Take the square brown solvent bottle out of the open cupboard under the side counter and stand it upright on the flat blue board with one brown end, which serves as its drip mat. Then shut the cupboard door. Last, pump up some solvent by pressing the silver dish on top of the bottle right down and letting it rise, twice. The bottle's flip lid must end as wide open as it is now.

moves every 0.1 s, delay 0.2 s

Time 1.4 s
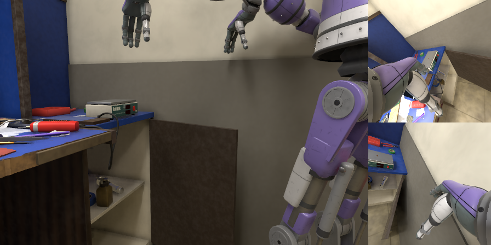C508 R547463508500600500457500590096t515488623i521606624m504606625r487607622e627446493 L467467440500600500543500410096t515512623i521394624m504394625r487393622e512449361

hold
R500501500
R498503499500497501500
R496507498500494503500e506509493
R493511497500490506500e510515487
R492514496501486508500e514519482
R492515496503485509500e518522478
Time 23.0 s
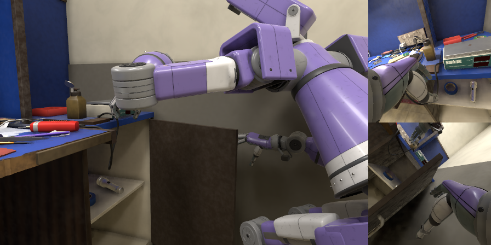C508 R556568508452571551427435522096t515488623i521606624m504606625r487607622e663556444 L448529478477594524597521511043t515483625i521424626m504425625r488424622e469486396

L489549495487497508500
L484546493488494510500
L481545491490493511500
L480543491491493511500
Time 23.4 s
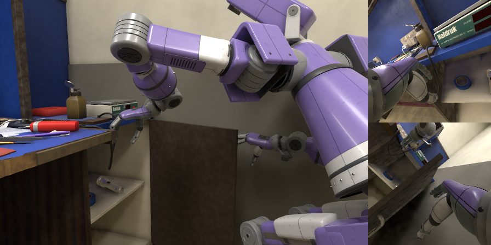C508 R556568508452571551427435522096t515488623i521606624m504606625r487607622e663556444 L443550474465593503593535511042t515482625i521424626m504425626r488424622e466471421

L481539492493495508500
L484533494495497505500
L488524496498498503500
L492518498499499501500t500499500i500502500m500502500r500501500
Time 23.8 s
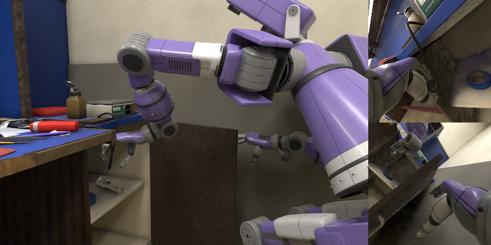C508 R556568508452571551427435522096t515488623i521606624m504606625r487607622e663556444 L434568470452587488586549514042t515482625i521424626m504425626r488424622e466480438

L493516499t500495500i500506500m500505500r500505500
L494514499t500495500
L496509499t500495499i500503499m500502499
L499503500500500501500t500498500m500501500
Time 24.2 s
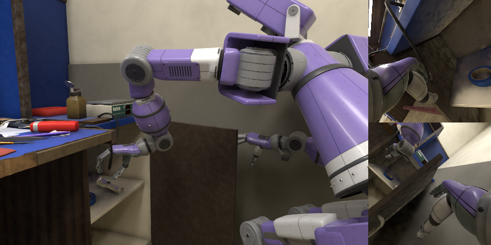C508 R556568508452571551427435522096t515488623i521606624m504606625r487607622e663556444 L430576469451586485585551514036t515479625i521428626m504428626r488427622e467486441

hold
L500500500r500502500
Lt500495500i500503501m500505500r500505500
Lr500505500
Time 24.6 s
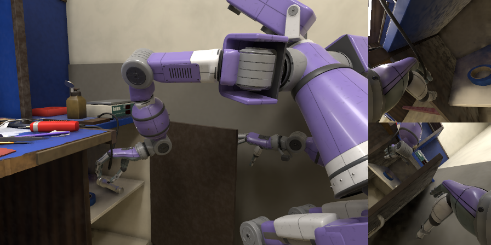C508 R556568508452571551427435522096t515488623i521606624m504606625r487607622e663556444 L430577469450585485584552514031t515476625i521430625m504430625r488429622e467486442

Lt500495500i500504500m500506500r500505500
Lt500495500i500506500m500505500r500505500
Lt500496500i500506500m500505500r500505500
Lt500495500i500506500m500506500r500506500
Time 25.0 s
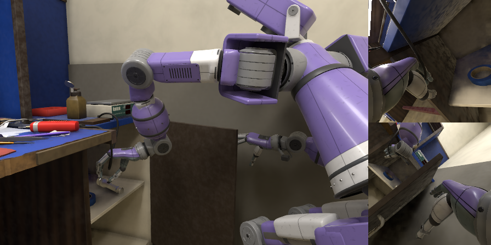C508 R556568508452571551427435522096t515488623i521606624m504606625r487607622e663556444 L430577469450585485584552514021t515471625i521434625m504436626r488436622e467486442

Lt500495500i500506500m500505500r500506500
Lt499495500i500506500m500506500r500506500
Lt499495500i500506500m500506500r500506500
Lt500495500i500507500m500506500r500505500
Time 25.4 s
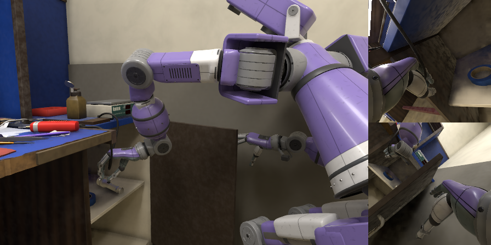C508 R556568508452571551427435522096t515488623i521606624m504606625r487607622e663556444 L430577469450585485584552514008t516465625i521442626m504443626r488443622e467486442

Lt500495500
Lt500496499i500504499m500502499
Lt501491497i500506497m500504498r500505500
Lt501487495i499509497m500505498
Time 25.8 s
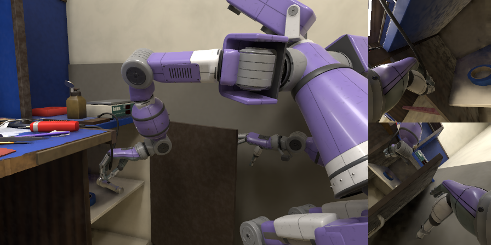C508 R556568508452571551427435522096t515488623i521606624m504606625r487607622e663556444 L430577469450585485584552514000t515460625i521448626m504449626r488449622e467486442

Lt502485494i499510496
Lt502486495
hold
hold
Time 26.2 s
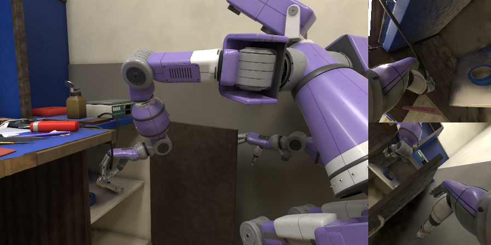C508 R556568508452571551427435522096t515488623i521606624m504606625r487607622e663556444 L430577469450585485584552514000t514457624i522450626m504451625r488453622e467486442

hold
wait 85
R488497504500497498500 L509492498498500498500
R474494508499494497500 L519484495497501497500
R466491513499493496500 L525478494495501496500
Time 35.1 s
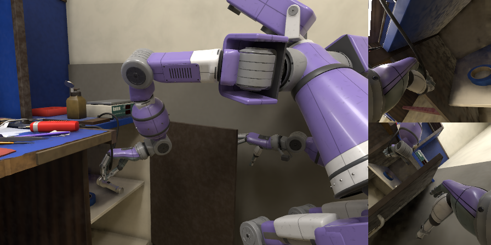C508 R554568509452572550426436520096t515488623i521606624m504606625r487607622e661557447 L431576469451586484585551513000t515457624i522449626m504451625r488453622e466485441

R462489516499493496500 L528474492494501496500
R460487518499494497500 L528471492493501495500
R462488517499495498500 L526469492492500494500
R462490509501498499500e462503524 L523466493491500494500
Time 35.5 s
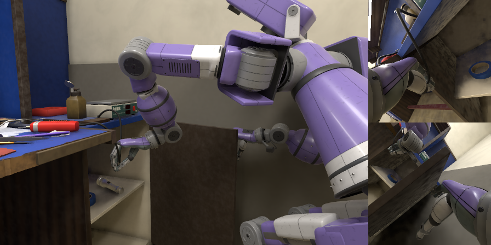C508 R538564515451575544421440514096t515488623i521606624m504606625r487607622e647564466 L443565465456587479588546508000t515457624i522449626m504451625r488453622e466477435

R463494498502501500500e464502508 L520464493490500494500e503475488
R464498485504504500500e463503483 L516462493490500493500e507468492
R464501475505505501500e462502464 L511461495489500493500e512460497
R462501473506505501500e464499469 L507460496489500493500e515459497
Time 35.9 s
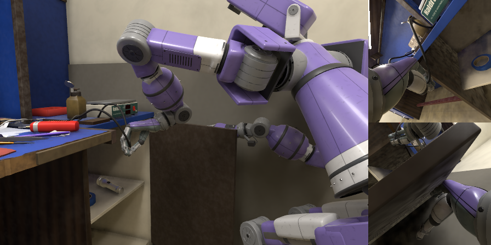C508 R522561516453574547420441513096t515488623i520604625m504606625r487607622e631565469 L453550462464587467592538501000t514457624i522450626m504451625r488453622e468466430

R461501476506504500500i501502499e468497487 L504461498489499494500e516461497
R458500479506502500500e468496502 L501466499490499495500e516466499
R457500483505500500500e468494514 L499476500493499496500e512477499
R456500489505498500500e467492526 L499487500
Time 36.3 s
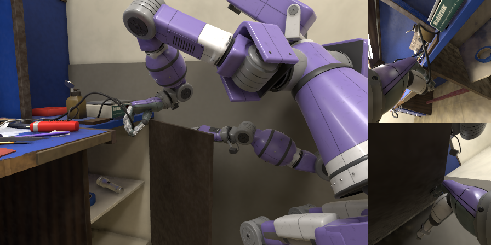C508 R505561505455570556422439512096t515488623i521603625m504606625r487607622e616564462 L455534460472584454595530496000t514457624i522450625m504451625r488453622e474450429

R455499493505497499500i501505498e466488535
R455499498504495499500i501506498e466483542
R456498502504492499500i501507498e466477546
R458498508504490498500i500505498e468472548
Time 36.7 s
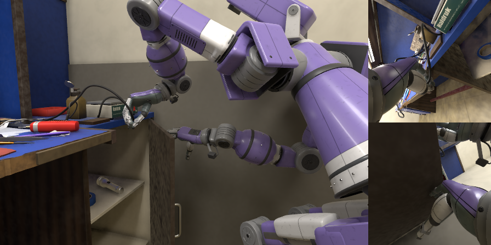C508 R485561502454565560421439505096t515488623i521603625m504606625r487607622e600559476 L455530460474583451596528496000t514457624i522450625m504451625r488453622e475447428

R459497511503489498500i500502499e468466547
R465497512502489498500i499500500e474467538
R473496512502490499500i500499501e480470528
R481497510501492499500e486476522
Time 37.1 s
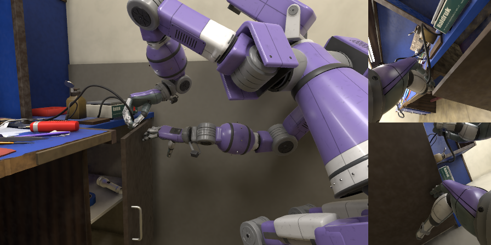C508 R467559506447563556419442490096t515488623i521607623m504606625r487607622e587546494 L455530460474583451596528496000t514457624i522450625m504451625r488453622e475447428

R486498508500494499500e489479518
R488499508500494499500e491482513
R489498508501494500500e492484510
R490498508501494500500e492485508
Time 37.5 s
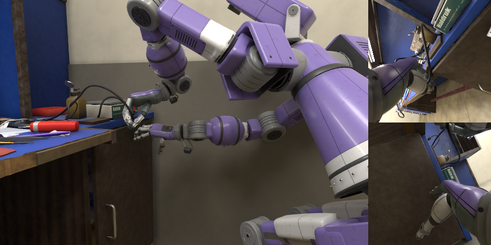C508 R460558510443563552420443481096t515488623i521604625m504606625r487607622e581536501 L455530460474583451596528496000t514457624i522450625m504451625r488453622e475447428

R490498508501495499500e492485507
R491498507500495499500e492486506
R493499506500495500500e494488505
R496500504e496492502
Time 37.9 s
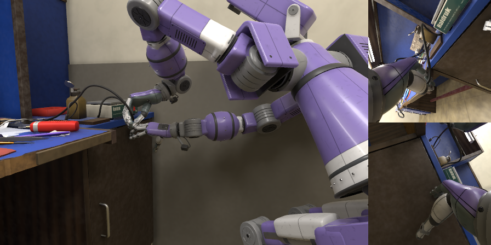C508 R456557513439563548421444473096t515488623i521604625m504606625r488605622e578530504 L455530460474583451596528496000t514457624i522450625m504451625r488453622e475447428

Rr499504499e497495500
Rm499503500r498505499
Rr498507499
Rm499504499
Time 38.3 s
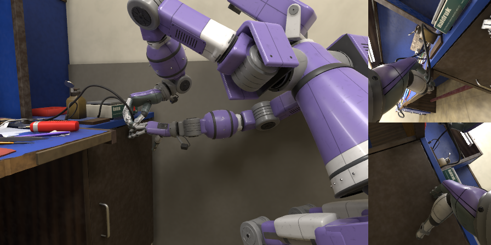C508 R455557513437562547423443471096t515488623i521604625m504604626r489603622e578529505 L455530460474583451596528496000t514457624i522450625m504451625r488453622e475447428

Rr498508498
Rm499504499r497509498 L499500501
Rm499504500 L498501501
R497501503r497510497
Rm500504500r497510497
Rr497511497
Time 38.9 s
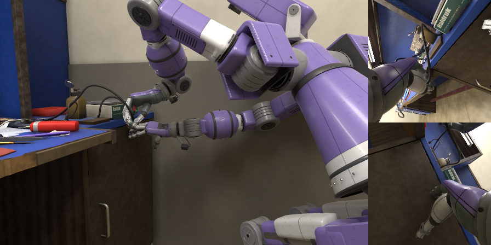C508 R455557514436562547423443470096t515488623i521604625m504605625r489603623e578529505 L455530460474583451596528496000t514457624i522450625m504451625r488453622e475447428

Rm499505499r496512496
R499506499500501498500 L500506501
R503514491r496513496 L500518501501500500500
R509524482501501498500m500503500r497510497e505512494 L498529501502501501500
R516531475502502498500m501498501r501500500 L496536502502502501500
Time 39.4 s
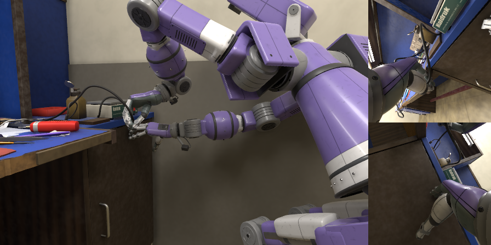C508 R456560512437562547423444471096t515488623i521604625m503610624r485613620e579531504 L455534460474584452596528496000t514457624i522450625m504451625r488453622e474449430

R521536473502502498500m501496501r502493502 L493539504503502501500
R523538472503501498500r503492502 L490539505503501501500
R525536475504502499500 L487537505503501501500t502490496i499506498m500501499r500497500
R527534478504502499500r501498501e520523486 L483535506504502501500t501502499i500496500m500492501r500493500
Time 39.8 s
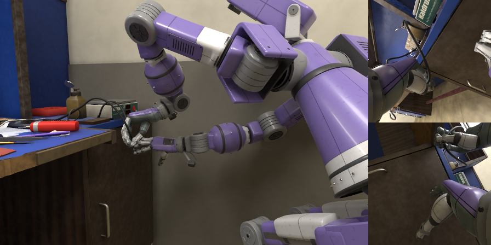C508 R464575501440562550421447470096t515488623i521604625m504607625r487609621e585541498 L452551462471585455595530495000t514457624i522450625m504451625r488453622e471459438

R525527485504502498500r500499501e518516493 L483529506t500517501i500485501m500481501r500483500
R521519493505502498500e515511497 L486522505502501500500t500521501i500482500m499480500r500481500
R514510498 L491513503i499485500m500486500r500487500
R506504500 Li499492499r500490500
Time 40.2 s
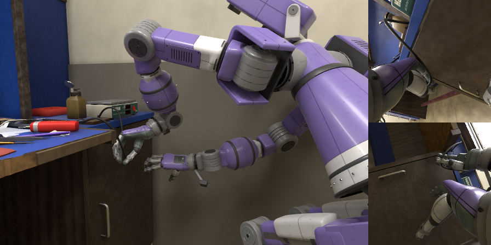C508 R475586494443559556419451469096t515488623i521604625m504607625r487607622e593549494 L445564465470586459595531494020t515470625i522436626m503435626r488438622e469468443

R501501500 Lm501498500
R500500500501501500500 L500500500
hold
R500500500500500500500
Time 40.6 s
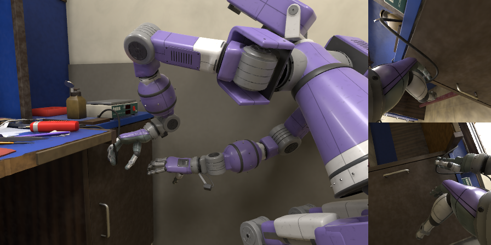C508 R477587494443559558418451469096t515488623i521604625m504607625r487607622e594550494 L444565465470586459595531494034t515478625i521429625m504429625r488428622e469469443

hold
L501500500
hold
hold
hold
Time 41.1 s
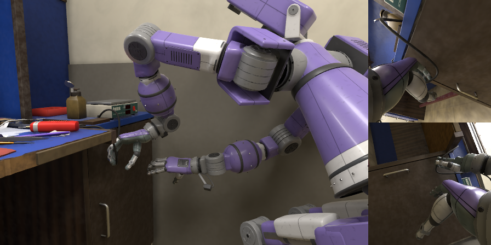C508 R477587494443559558418451469096t515488623i521604625m504607625r487607622e594550494 L444565465470586460595531494035t515478625i521428625m504429625r488428622e469469443

L502493503t500504500i500495500m500495500r500496500
L504486506
L505480508i500497500
L504476509500500501500
L502465511e506477494
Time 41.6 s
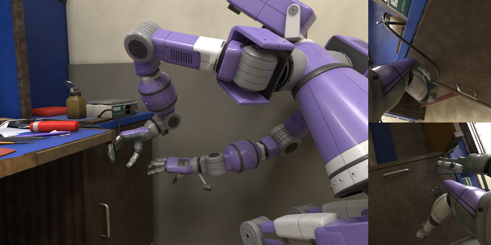C508 R477587494443559558418451469096t515488623i521604625m504607625r487607622e594550494 L445561466470586460595531494042t515481625i521424625m504424625r488424622e470466442

L500456512t500502500i500498500m500498500r500498500e508472490
L495452511501499500500t500508500i500493500m500493500r500492500e508472484
L490449510t500513500i500487500m500488500r500487500
L486449510t500513500i500488500m500488500r500488500
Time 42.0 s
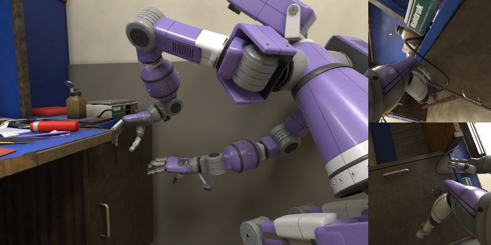C508 R477587494443559558418451469096t515488623i521604625m504607625r487607622e594550494 L446545471469586460595532494045t515483625i521423625m504422625r488422622e473455438

L484451510500499500500
L482452513501499501500
L481453516502500501500
L477456518503501501500
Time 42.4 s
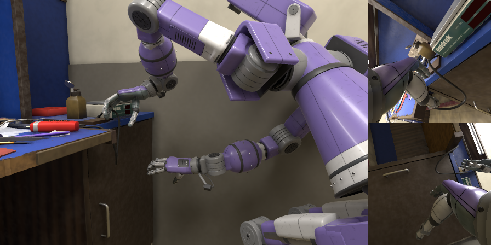C508 R477587494443559558418451469096t515488623i521604625m504607625r487607622e594550494 L439523476469587461595532496072t515497625i521410625m504409626r487409622e476446430

L472459517504501500500
L466462513506502499500
L461465509508503499500
L459468504509504499500
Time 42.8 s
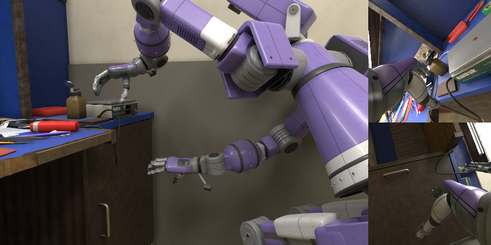C508 R477587494443559558418451469096t515488623i521604625m504607625r487607622e594550494 L428504483469589466595531497073t515498625i521409625m504409625r488409622e478443428

L456469502510504499500
L454473500511504499500
L453476500511504498500
L455488500510504498500
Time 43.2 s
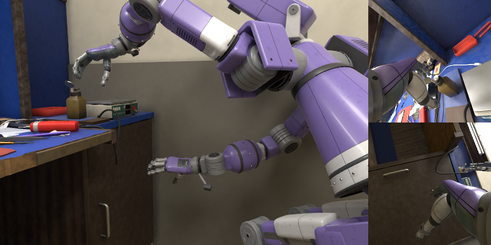C508 R477587494443559558418451469096t515488623i521604625m504607625r487607622e594550494 L410490486471594480596529496073t515498625i521409625m504409625r488409622e476445424

L460500500509504498500
L473510500506503499500
L489515500
L497510500501500501500
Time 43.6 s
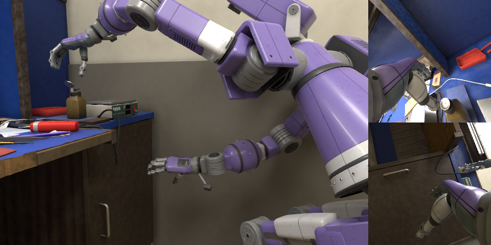C508 R477587494443559558418451469096t515488623i521604625m504607625r487607622e594550494 L392486486474597495597525495073t515498625i521409625m504409625r488409622e473450427

L499505500
L500502500
hold
L500501500
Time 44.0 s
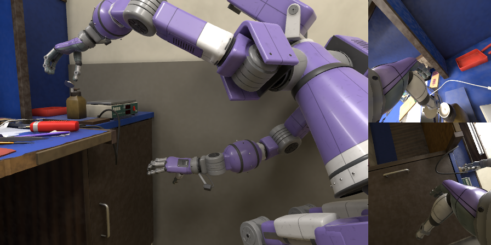C508 R477587494443559558418451469096t515488623i521604625m504607625r487607622e594550494 L390489486474596496596526494073t515498625i521409625m504409625r488409622e473452426

L499506499
L498512499
L499514500
L500512500
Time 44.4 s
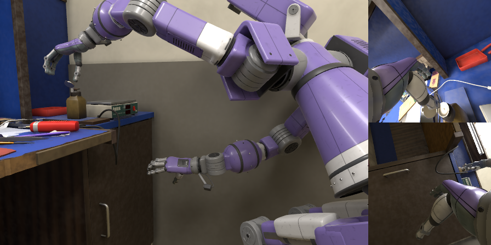C508 R477587494443559558418451469096t515488623i521604625m504607625r487607622e594550494 L390491486474596496596526494073t515498625i521409625m504409625r488409622e472453426

L500510500
L500509500
L500509500t501499500
L500509500
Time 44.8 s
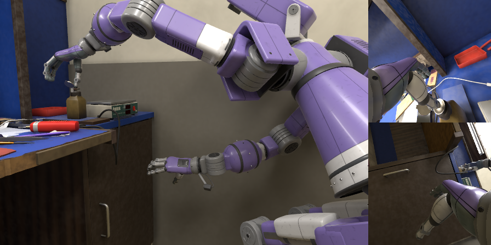C508 R477587494443559558418451469096t515488623i521604625m504607625r487607622e594550494 L390496486474596496596526494073t514498625i521409625m504409625r488409622e472454425

hold
L498508499t502501500
hold
hold
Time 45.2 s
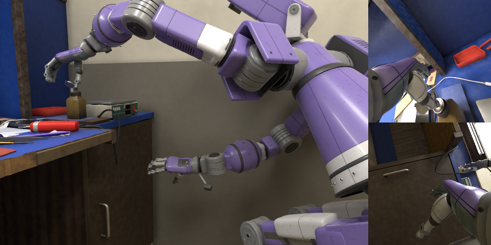C508 R477587494443559558418451469096t515488623i521604625m504607625r487607622e594550494 L391496486474597497596526494071t514496624i521409625m504409625r488409622e472454425

L498501499t503502500
L498495499
R499500500 L498491500t502502500
L500491501
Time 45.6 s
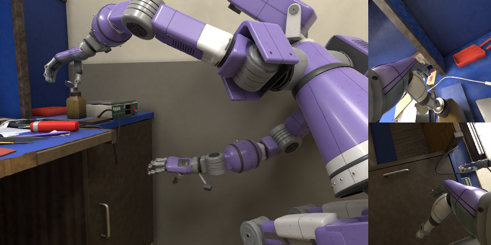C508 R477587494443559558418451469096t515488623i521604625m504607625r487607622e594550494 L390496486475597496597525494073t515497624i521409625m504409625r488409622e472454425

L500494501t499500500
L500498500
L500504500
L500509500t499499500
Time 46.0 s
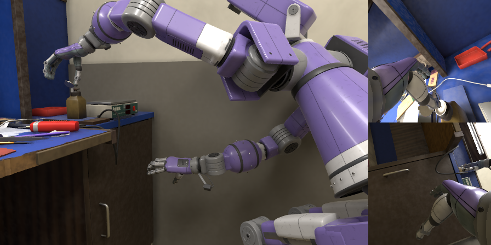C508 R477587494443559558418451469096t515488623i521604625m504607625r487607622e594550494 L390493486474596496596526494074t516498624i521409625m504409625r488409622e472453426

L500512500
L500512500
hold
L499508499
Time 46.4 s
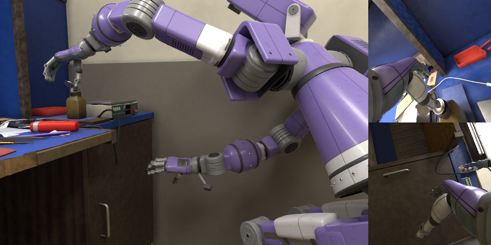C508 R477587494443559558418451469096t515488623i521604625m504607625r487607622e594550494 L390496486473596496596526494073t515497624i521409625m504409625r488409622e472454425

hold
L498507499
L498505499t501502501
L499494499
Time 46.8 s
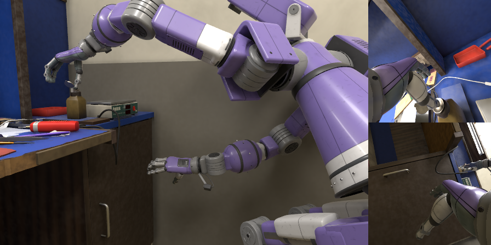C508 R477587494443559558418451469096t515488623i521604625m504607625r487607622e594550494 L391496486474597497597526494071t514496624i521409625m504409625r488409622e472454425

L502482498t501503500
L511470497
L522465496t500500499
L534468493t500499500e510483478
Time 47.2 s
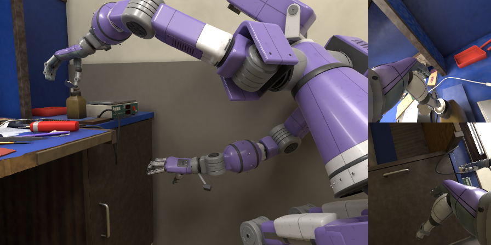C508 R477587494443559558418451469096t515488623i521604625m504607625r487607622e594550494 L391491486474597496597526495073t515498625i521409625m504409625r488409622e473451424

L543475490e511485472
L547482489
L546489489
L537494491
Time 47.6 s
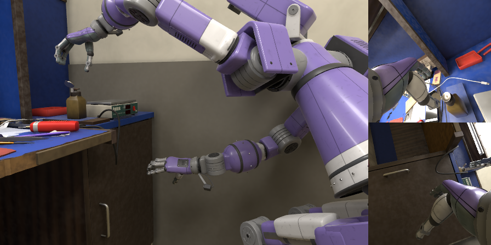C508 R477587494443559558418451469096t515488623i521604625m504607625r487607622e594550494 L407478482473596497596527494073t515497624i521409625m504409625r488409622e477446412

L525497495
L514500498
hold
hold
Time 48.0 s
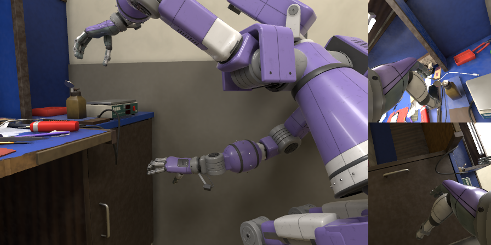C508 R477587494443559558418451469096t515488623i521604625m504607625r487607622e594550494 L421476479473596497596527494073t515497625i521409625m504409625r488409622e479445406

hold
L500500500
hold
hold
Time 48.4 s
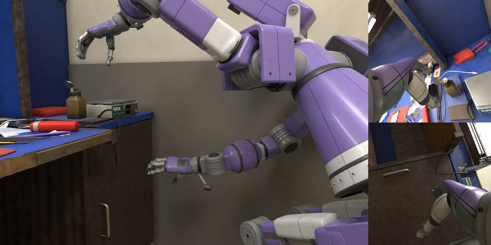C508 R477587494443559558418451469096t515488623i521604625m504607625r487607622e594550494 L422476479474596496596526494073t515497625i521409625m504409625r488409622e479445407

hold
hold
hold
hold
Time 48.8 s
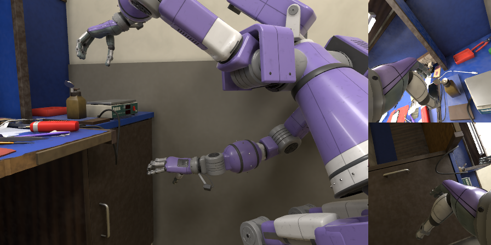C508 R477587494443559558418451469096t515488623i521604625m504607625r487607622e594550494 L422476479474596496596526494073t515497625i521409625m504409625r488409622e479445407

hold
hold
hold
hold
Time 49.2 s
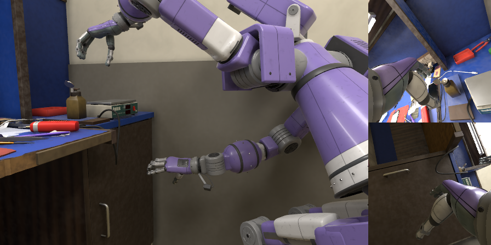C508 R477587494443559558418451469096t515488623i521604625m504607625r487607622e594550494 L422476479474596496596526494073t515497625i521409625m504409625r488409622e479445407

done
